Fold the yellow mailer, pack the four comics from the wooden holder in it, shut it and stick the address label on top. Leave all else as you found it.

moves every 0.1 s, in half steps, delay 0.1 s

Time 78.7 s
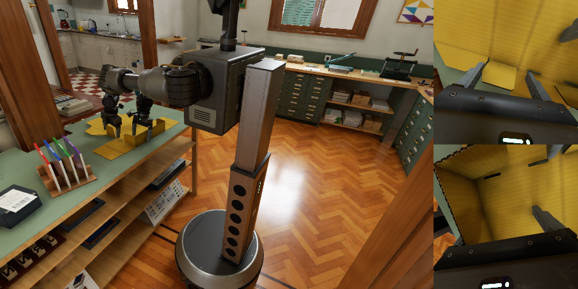C531 R397668537486596476414500551109e454572579 L357661535478597512583525451090e395566477

L530486483506500508500
L532484482
L539482478493502488500
L540478476485502473500
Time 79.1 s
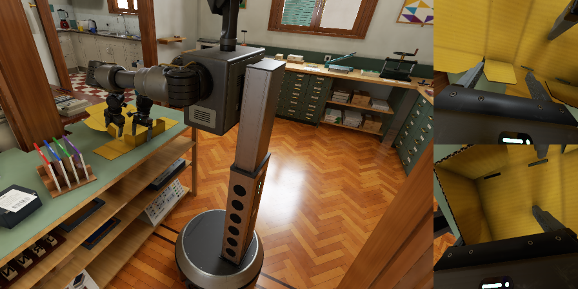C531 R397668537486596476414500551109e454572579 L362656532474595515582531452090e390560469

L537482477480500467500
L530490481481500470500
L527496485485500473500
L525498484485500473500
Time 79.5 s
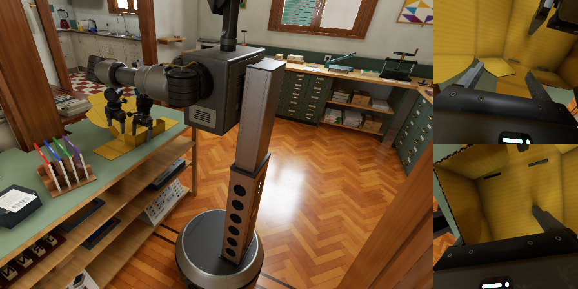C531 R397668537486596476414500551110e454572579 L368651529489599506586512450089e391557472

R500522500494498490500 L530498481483500470500
L536500477481500470500
L540508476486500477500e508496515
L538516475
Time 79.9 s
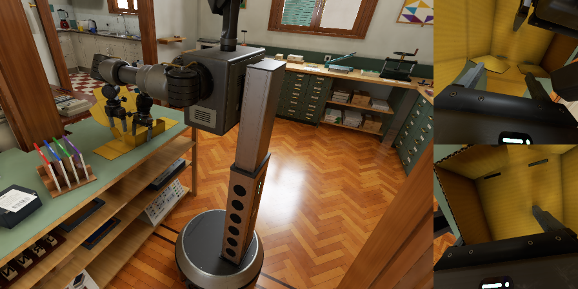C531 R397668537486596476414501551110e454572578 L374649526504600497586495450089e393556476

L531522477497500495500
L524522482501500498500
L513520489
L507516496499500498500
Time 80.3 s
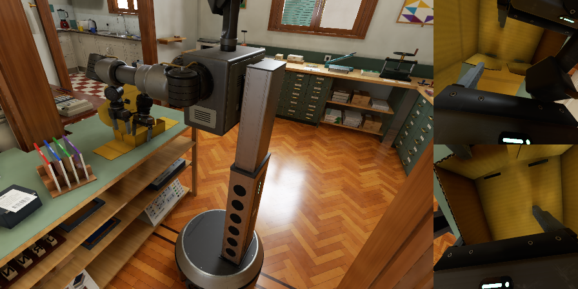C531 R397668537486596476414501551110e454572579 L379651522504600498586495449089e390556471

L501518498501500504500
L501520498504500507495
L501524498505500505500
R500516500 L503528497
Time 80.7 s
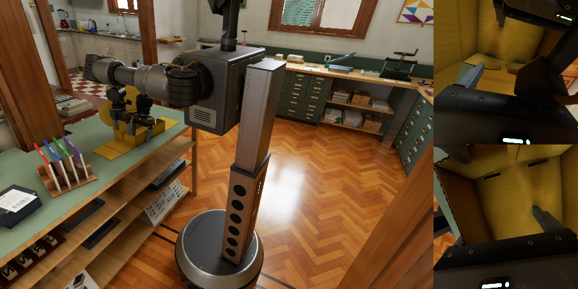C531 R397668537487596476414501551109e454572578 L380652522499600501586501450083e389556468

R502480501 L503528497
R502436501 L503528497498502499500
R500398500e502422523
R503386503499502498493e505416528
